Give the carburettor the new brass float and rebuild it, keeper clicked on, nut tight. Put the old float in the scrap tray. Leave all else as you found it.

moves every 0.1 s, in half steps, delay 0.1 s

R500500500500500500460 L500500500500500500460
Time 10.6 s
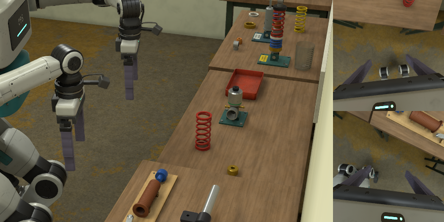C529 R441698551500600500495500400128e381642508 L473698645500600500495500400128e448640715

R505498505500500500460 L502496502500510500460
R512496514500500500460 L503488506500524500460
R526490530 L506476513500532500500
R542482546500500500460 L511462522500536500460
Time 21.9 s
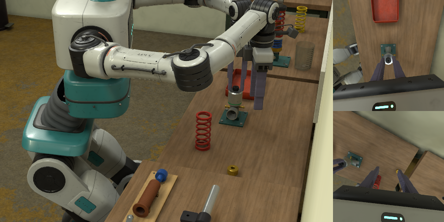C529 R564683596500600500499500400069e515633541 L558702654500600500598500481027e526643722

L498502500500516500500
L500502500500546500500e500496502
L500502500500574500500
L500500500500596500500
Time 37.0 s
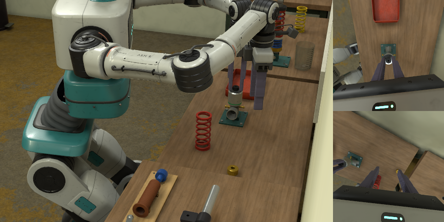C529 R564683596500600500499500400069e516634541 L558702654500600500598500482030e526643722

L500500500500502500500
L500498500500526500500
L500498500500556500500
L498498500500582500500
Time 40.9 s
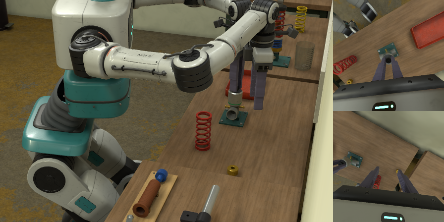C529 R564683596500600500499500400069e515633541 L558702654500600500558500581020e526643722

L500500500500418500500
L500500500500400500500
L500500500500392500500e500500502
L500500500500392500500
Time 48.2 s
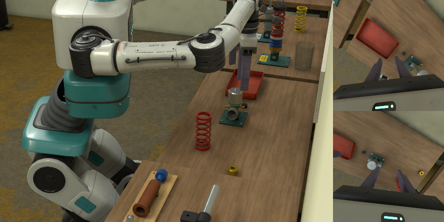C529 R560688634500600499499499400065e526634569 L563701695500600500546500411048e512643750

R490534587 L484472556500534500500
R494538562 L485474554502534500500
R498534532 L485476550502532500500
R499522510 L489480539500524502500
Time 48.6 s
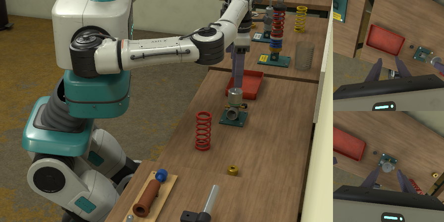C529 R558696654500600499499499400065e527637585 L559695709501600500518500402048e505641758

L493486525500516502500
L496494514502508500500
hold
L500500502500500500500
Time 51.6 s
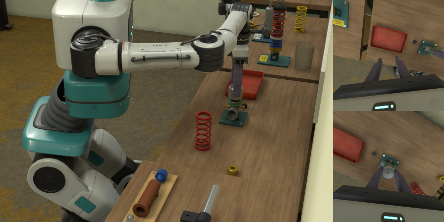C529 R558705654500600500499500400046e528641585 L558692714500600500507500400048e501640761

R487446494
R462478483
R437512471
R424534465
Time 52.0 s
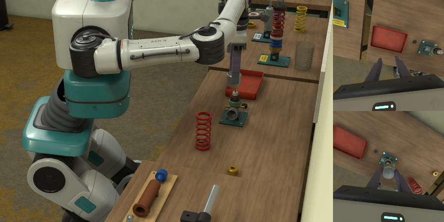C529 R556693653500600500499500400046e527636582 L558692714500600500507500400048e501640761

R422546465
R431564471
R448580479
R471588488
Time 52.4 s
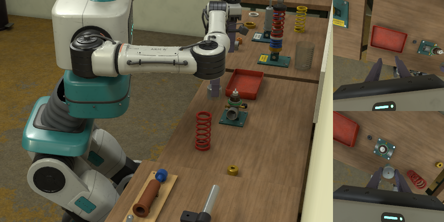C529 R538703645501600500499500400046e527641571 L558692714500600500507500400048e501640761

R489588494
R498570500
R500548500
R500530500
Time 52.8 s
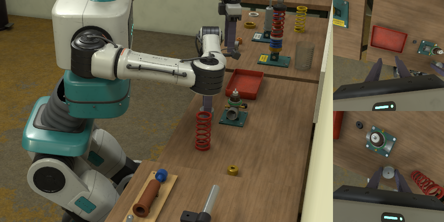C529 R534721643500600500499500400046e526651569 L558692714500600500507500400048e501640761

R500520500
hold
R502504500
hold
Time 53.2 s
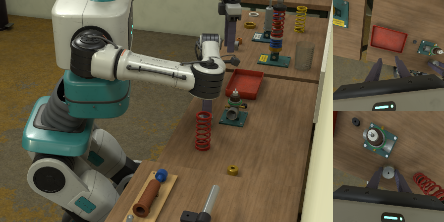C529 R534726643500600500499500400046e526653569 L558692714500600500507500400048e501640761

hold
R500500500
hold
hold
hold
R500500500500500500514
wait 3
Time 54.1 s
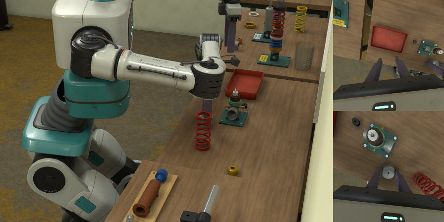C529 R534726643500600500499500400048e526653569 L558692714500600500507500400048e501640761

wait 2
R500498500
R502490500
R506474503
R511452506
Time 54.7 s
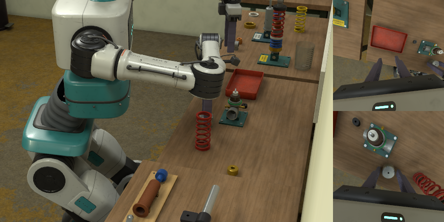C529 R534725643500600500499500400060e526653569 L558692714500600500507500400048e501640761

R521436509500500500476
R538430517
R551432523
R563438529
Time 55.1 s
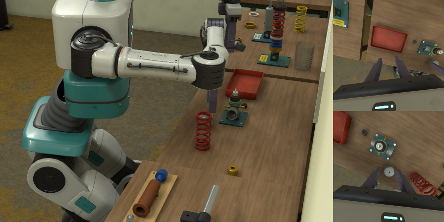C529 R539712646500600500499500400060e527646572 L558692714500600500507500400048e501640761

R566448531
R563458529
R553470523
R534490515
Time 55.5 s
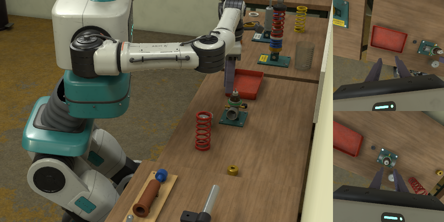C529 R551701651499600500499500400036e528639582 L558692714500600500507500400048e501640761

R517506506
hold
R502502500
hold
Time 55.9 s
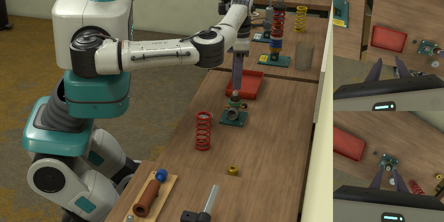C529 R558699654500600500500500400036e527639586 L558692714500600500507500400048e501640761

hold
R500508500
R500516500
R500526500
R500532500
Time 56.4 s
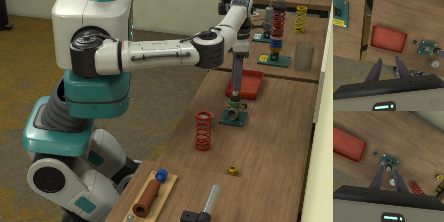C529 R558701654500600500499500400036e527640586 L558692714500600500507500400048e501640761

R500528500
R500520500
R500510500
hold
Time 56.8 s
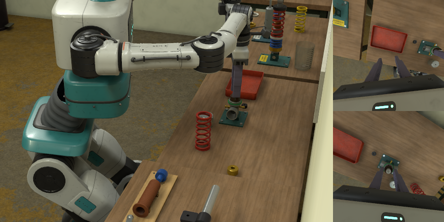C529 R558707654500600500499500400036e528643585 L558692714500600500507500400048e501640761

hold
R500500500500500500464
hold
hold
hold
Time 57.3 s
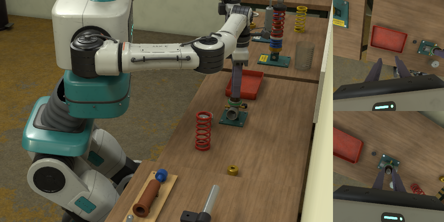C529 R558707654500600500499500400017e528643585 L558692714500600500507500400048e501640761

hold
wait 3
R500486500
R500470500
R501444496
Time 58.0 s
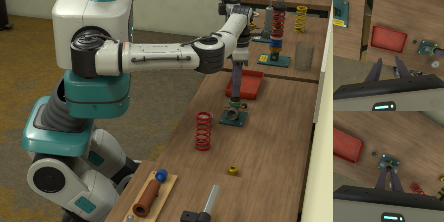C529 R558707654500600500499500400016e528643585 L558693714500600500507500400048e501640761

R500422488
R496468457 L500500500
R494510428
R490530410
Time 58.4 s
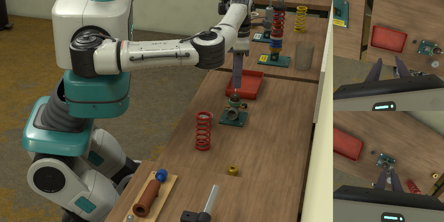C529 R557698648501600500499500400016e527638581 L558692714500600500507500400048e501640761

R489540406
R491556414
R493572430500500502500
R496588457
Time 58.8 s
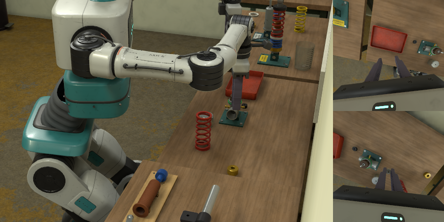C529 R555708628500600500499500400016e525643561 L558692714500600500507500400048e501640761

R496594481
R499578496
R500554500
R500536500
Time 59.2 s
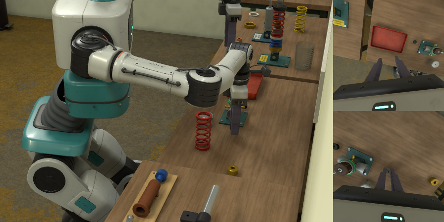C529 R555727624500600500499500400016e523652557 L558692714500600500507500400048e501640761

R500522500
R500510500
hold
hold
R500500500
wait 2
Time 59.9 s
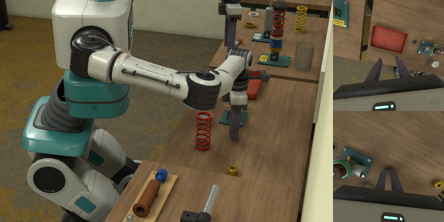C529 R555730624500600500499500400016e523655557 L558692714500600500507500400048e501640761

hold
R500500500500500500515
hold
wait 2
R500496500 L501500496
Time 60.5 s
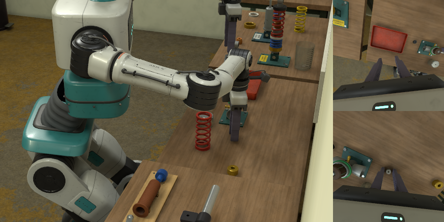C529 R555730624500600500499500400031e523655557 L558692714500600500507500400048e501640761

R500488500 L500500482
R500470500 L499500462
R500446498 L499500435
R500432486500500500527 L500500413
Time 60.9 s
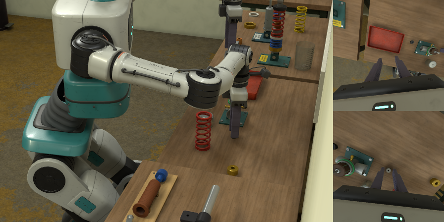C529 R554725624500600500500500400031e523653557 L558692708500600500507500400048e503640759

R496436457 L502500399
R490454428 L500500393e551494436
R488478410 L501500391e548492432
R487494403 L501500391e547490424
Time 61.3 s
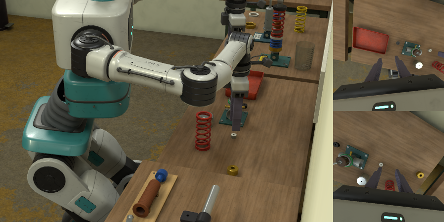C529 R553713613500600500499500400058e520647548 L558692686500600500507500400048e514640747

R485500401 L501500391
R485500401 L500504395
R485504401 L501518405
R488508408 L500528425
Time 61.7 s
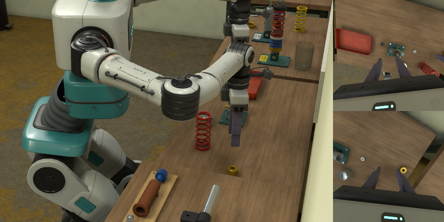C529 R550713594500600500500501400058e508646531 L558693665500600500507500400048e523639730

R489518418 L500532458
R490524436 L500526484
R495526463 L501512496
R498522486
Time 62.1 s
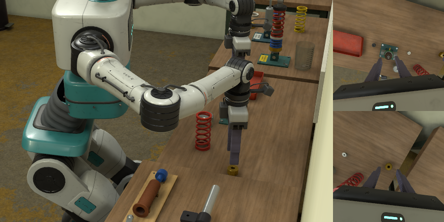C529 R547717575500600500500500400058e497648520 L558699654500600500507500400048e526642721

R501512496
hold
hold
hold
R503508505 L500512500
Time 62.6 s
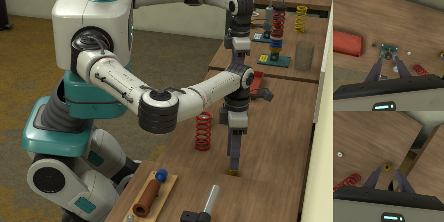C529 R547720574500600500500500400058e496648519 L558699654500600500507500400048e526642721

R505520509500500500497 L500526500
R505532509 L500540500
R503538506 L500548500
R501534504500500500497e505504505 L500544502
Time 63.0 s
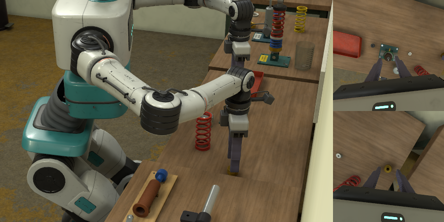C529 R548723575500600500499500400055e497650521 L558704654500600500507500400048e526645722

R502526502 L502530500
R500512500500500498497 L500516500
hold
hold
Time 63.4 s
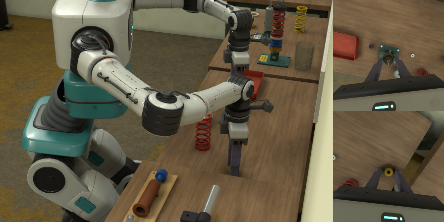C529 R548729576500600500500500400049e498651521 L558711654500600500507500400048e526648722

R502500500500500500497 L500500500500500500497
hold
R500500500500500500497
L500498500500500500497
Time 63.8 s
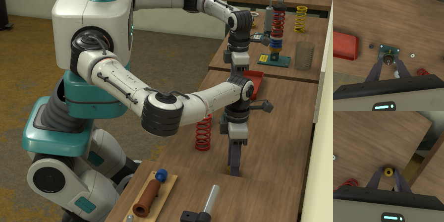C529 R549729576500600500500500400046e498651521 L558711654500600500507500400046e526648722

R500500498500500500497
L500500500500500500497
R500500500500500500497
L500500500500500500497
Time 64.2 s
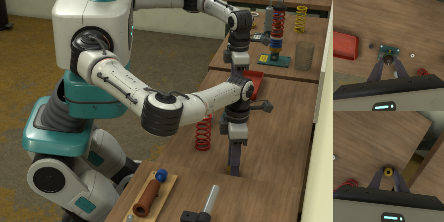C529 R549729576500600500500500400040e498651521 L558711654500600500507500400039e526648722

R500500500500500500497
L500500500500500500497
R500500500500500500497
L500500500500500500497
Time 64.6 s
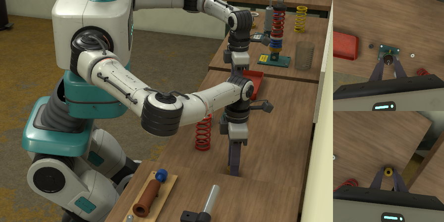C529 R549729576500600500500500400034e498651521 L558711654500600500507500400033e526648722

R500500500500500500497
hold
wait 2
R500488502 L500488500
R499472504 L500472500e502478498
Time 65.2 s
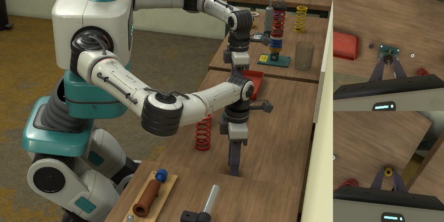C529 R549729576500600500500500400032e498651521 L558711654500600500507500400032e526648722

R502448516 L500454500
R503434535 L500442502
R508438562 L503440510
R509452582 L507452523
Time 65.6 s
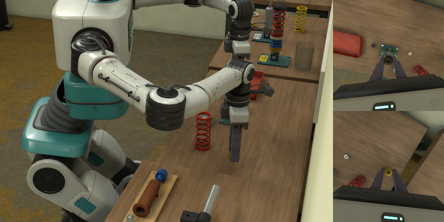C529 R549719580500600500500500400032e500648522 L558702654500600500507500400032e526643722

R511464594 L515484551
R513470599 L522516576
R511472600e553482572 L524534590
R511472600 L526534594
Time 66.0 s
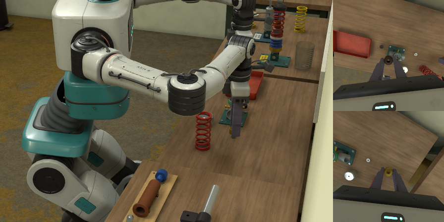C529 R552709602500600500500500400032e512646535 L562699667500600500507500400032e523642729

R511472600 L526534594
R511474600 L528536595
R513472599 L526536594
R513472599 L526534594e472506543
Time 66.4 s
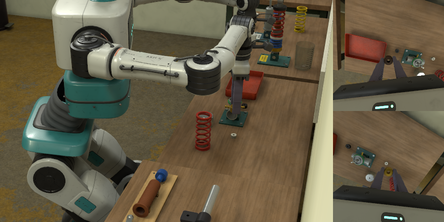C529 R554703624500600500500500400032e522642554 L567706688500600499507500400032e517645742

R511472598 L526534594
R511474598 L526538590
R510482588 L522552578
R508492572 L518562559
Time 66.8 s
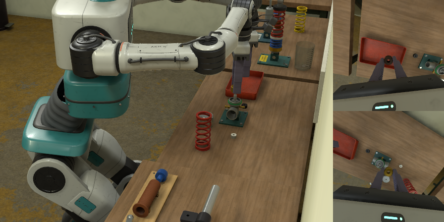C529 R557697646500600500500500400032e527638575 L573715708500600499507499400032e512648750

R506506543 L510556534
R504518519 L503546510
R501516504 L500534500
L500522498
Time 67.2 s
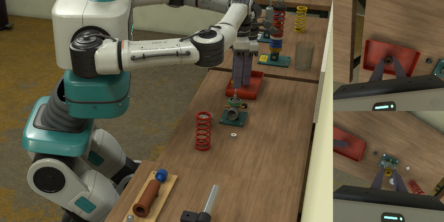C529 R558699654500600500500500400032e527638586 L575727714500600500507500400032e510653752

hold
hold
hold
L500500500
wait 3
L500500500500500500514
hold
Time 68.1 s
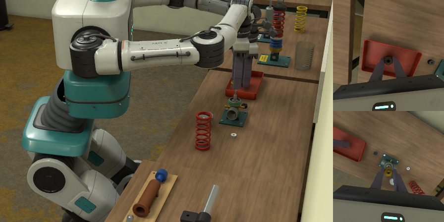C529 R558699654500600500500500400032e527639586 L575728714500600500507500400032e510654751

hold
hold
R500502500 L500498500
R500510500 L500488500
